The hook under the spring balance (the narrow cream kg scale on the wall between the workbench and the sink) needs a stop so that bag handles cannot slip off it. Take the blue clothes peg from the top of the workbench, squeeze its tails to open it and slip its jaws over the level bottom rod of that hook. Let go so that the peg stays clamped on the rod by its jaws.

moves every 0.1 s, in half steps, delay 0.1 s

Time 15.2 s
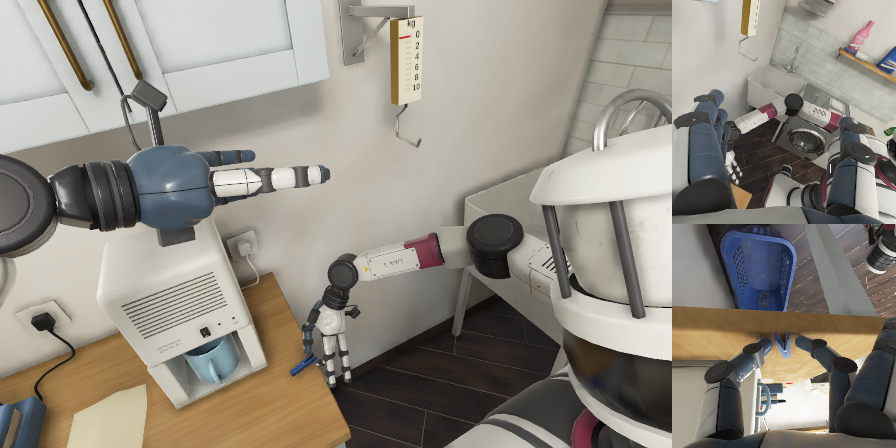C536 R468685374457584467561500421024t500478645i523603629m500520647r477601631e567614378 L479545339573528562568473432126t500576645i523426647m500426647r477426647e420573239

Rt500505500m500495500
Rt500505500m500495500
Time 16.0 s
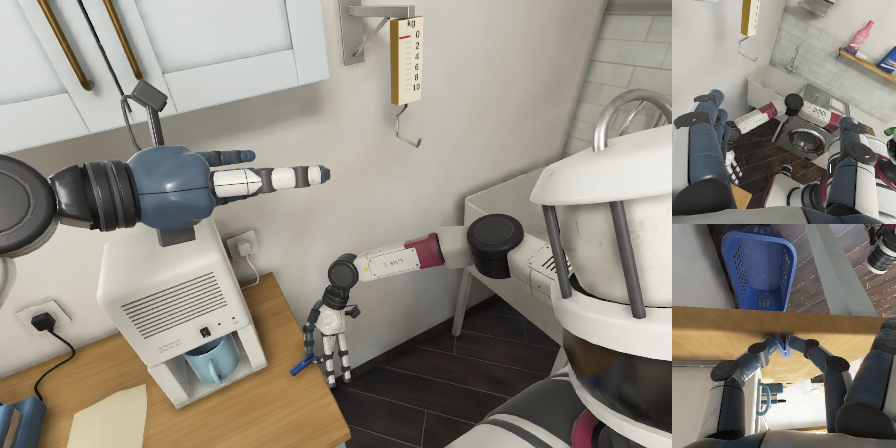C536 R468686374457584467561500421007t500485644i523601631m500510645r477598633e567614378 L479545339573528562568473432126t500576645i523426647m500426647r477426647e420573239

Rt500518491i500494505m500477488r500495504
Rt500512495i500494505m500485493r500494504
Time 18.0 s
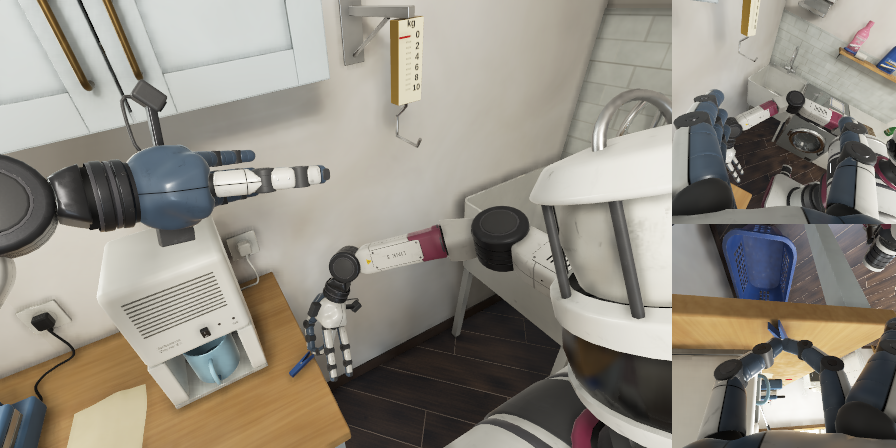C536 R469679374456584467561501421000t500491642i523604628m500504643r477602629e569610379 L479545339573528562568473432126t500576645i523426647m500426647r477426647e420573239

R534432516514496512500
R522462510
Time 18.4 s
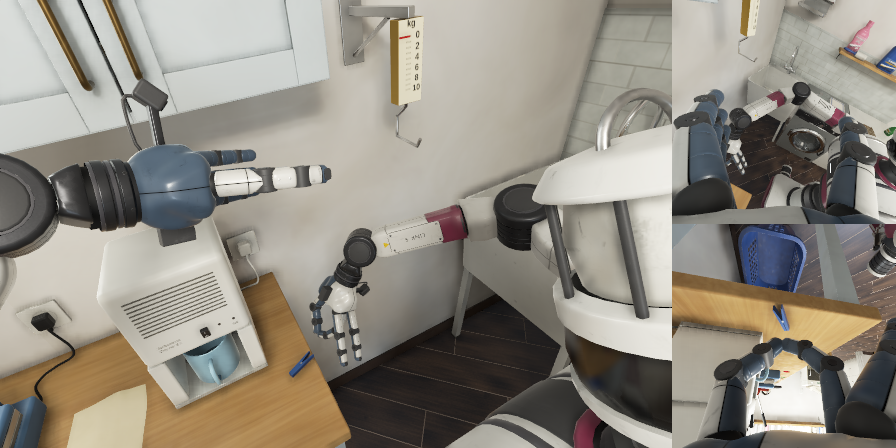C536 R474668377452583473563511423000t500491642i523604628m500504643r477603629e579601383 L480545339573528562568473432126t500576645i523426647m500426647r477426647e420573239

R497502501t500490503i500499501m500515504r500500499
R492506498498496499500t500481503m500523504
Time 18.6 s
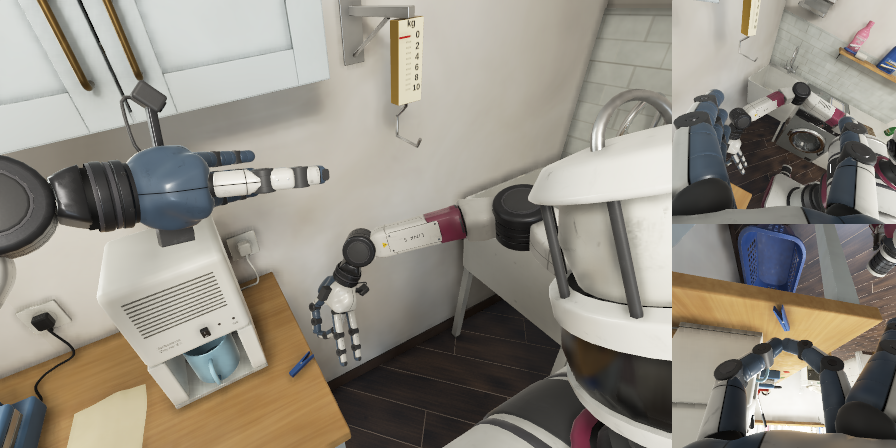C536 R474668377452583472563511423000t500491642i523604628m500504643r477603629e579601383 L479545339573528562568473432126t500576645i523426647m500426647r477426647e420574239

R483516498497492496500
R471528498497488494500t500488501i500499501m500513501r500503497
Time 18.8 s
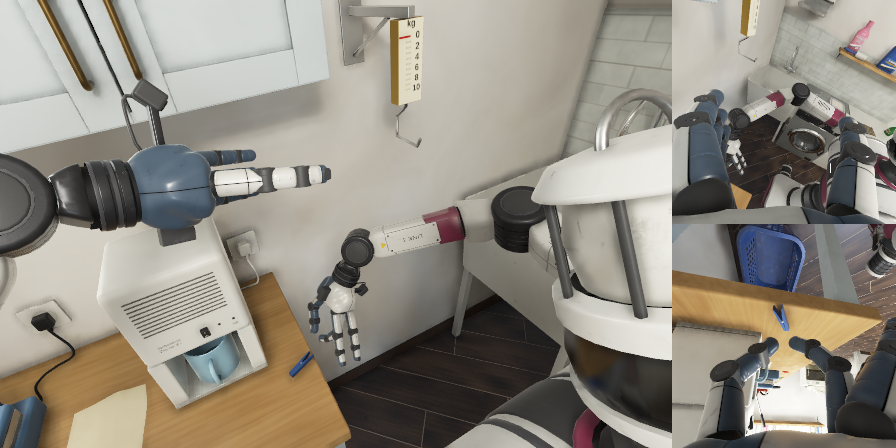C536 R473669377453583471564510424019t500481645i523603628m500518646r477600631e578602383 L480545339573528562568473432126t500576645i523426647m500426647r477426647e420573239

R467536498495486493500
R470538497494486494500r500504496
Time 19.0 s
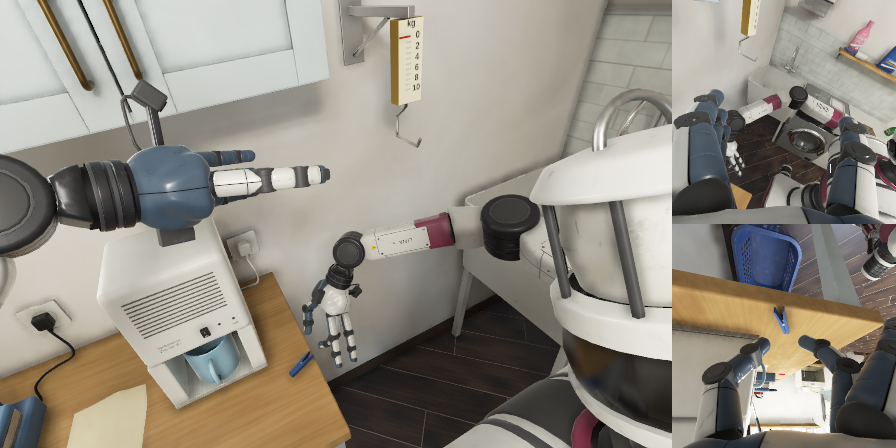C536 R470672377457584468568507427034t500474645i523603629m500525647r477600632e573605381 L479545339573528562568473432126t500576645i523426647m500426647r477426647e420573239

R477536497494486494500t500499500
R483532498496488495500r500504496
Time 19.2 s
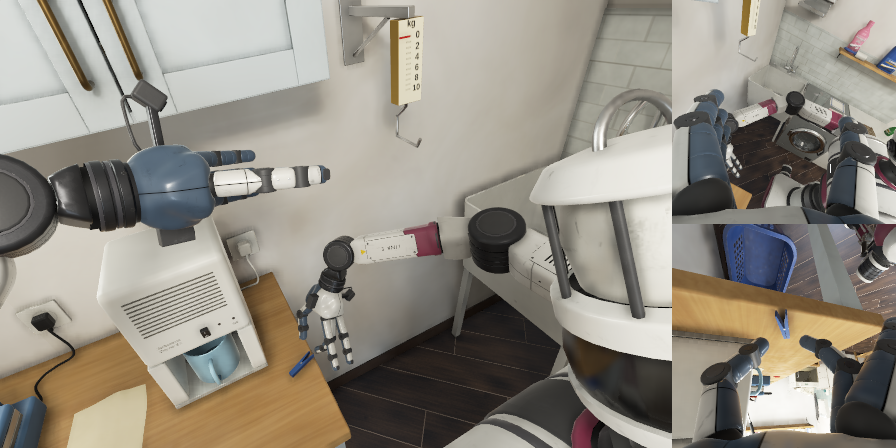C536 R467676376460584463572504430035t500473645i523603629m500526646r477600632e567610378 L479545339573528562568473432126t500576645i523426647m500426647r477426647e420573239

R488526496497492496500r500504496
R495518497498496499500
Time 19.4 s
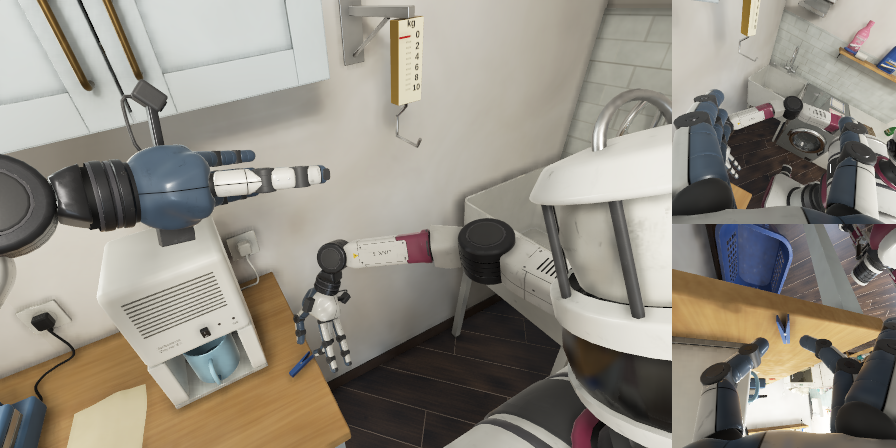C536 R466679376463584460575501434036t500473645i523603629m500526646r477600632e562613375 L479545339573528562568473432126t500576645i523426647m500426647r477426647e420573239

R498510499498498499500
hold
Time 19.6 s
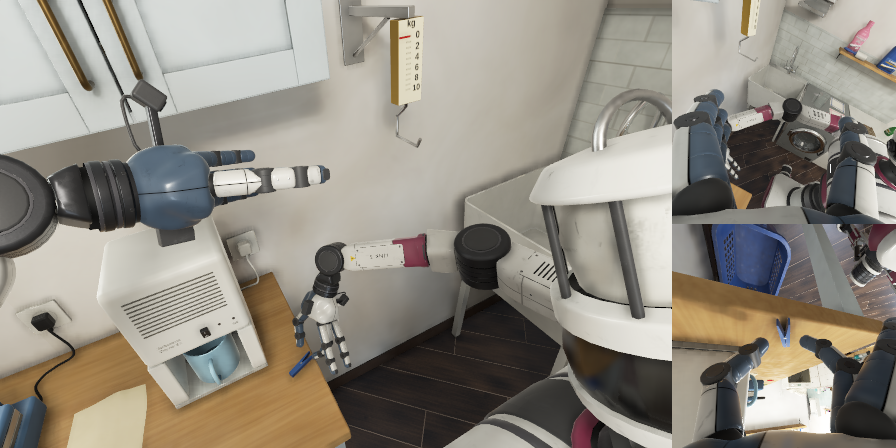C536 R465681376464584459576500435036t500473645i523603629m500526646r477600632e560615374 L479545339573528562568473432126t500576645i523426647m500426647r477426647e420573239

hold
hold
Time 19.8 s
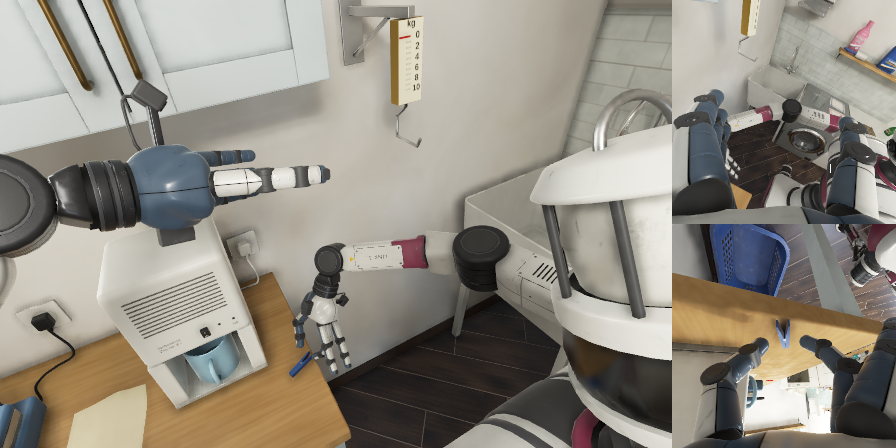C536 R465681375465584458576500435036t500473645i523603629m500526646r477600632e559616373 L479545339573528562568473432126t500576645i523426647m500426647r477426647e420573239

hold
R500502500
R500506500
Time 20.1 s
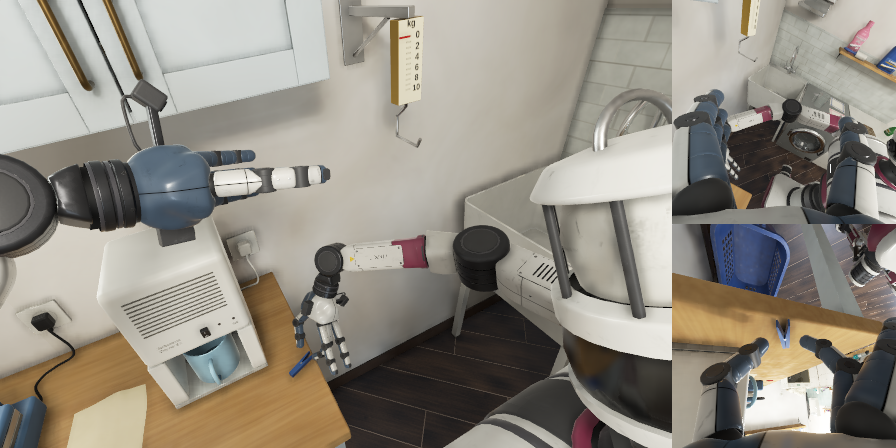C536 R465681375465584459576500435036t500473645i523603629m500526646r477600632e559616373 L479545339573528562568473432126t500576645i523426647m500426647r477426647e420573239

R500510500
R499512502
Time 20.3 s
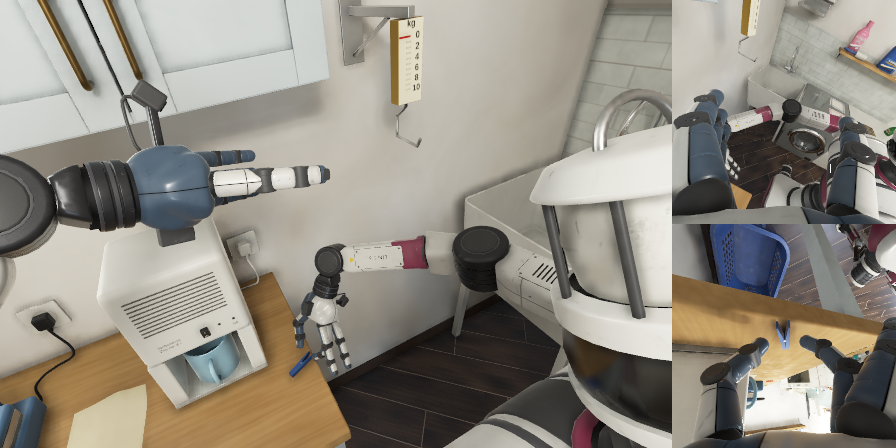C536 R465682375465584459576500435036t500473645i523603629m500526646r477600632e559616373 L479545339573528562568473432126t500576645i523426647m500426647r477426647e420573239

R500512500
R500512500
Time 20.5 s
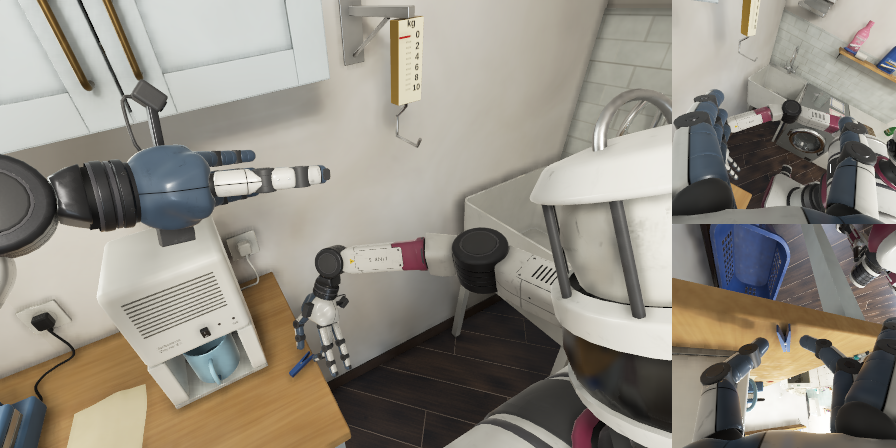C536 R465683376465584459576500435036t500473645i523603629m500526646r477600632e559617373 L479545339573528562568473432126t500576645i523426647m500426647r477426647e420573239

R500512500
R500512500
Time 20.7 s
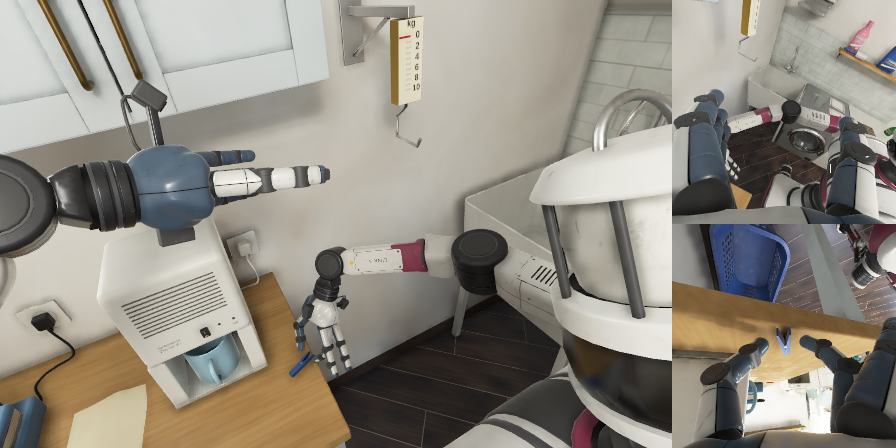C536 R465684376464584459576500435036t500473645i523603629m500526646r477600632e559618373 L479545339573528562568473432126t500576645i523426647m500426647r477426647e420573239

R500510500
R500510500
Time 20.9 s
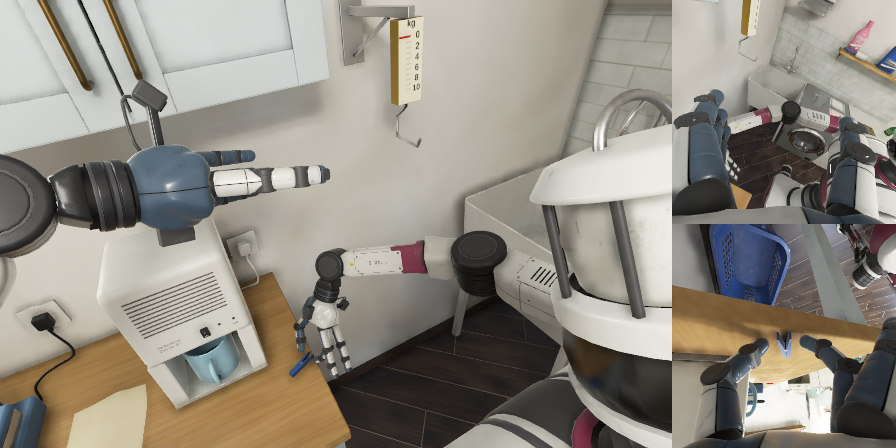C536 R465685376464584459576500435036t500473645i523603629m500526646r477600632e558618372 L479545339573528562568473432126t500576645i523426647m500426647r477426647e420573239

R500512500
R500500500t500499500
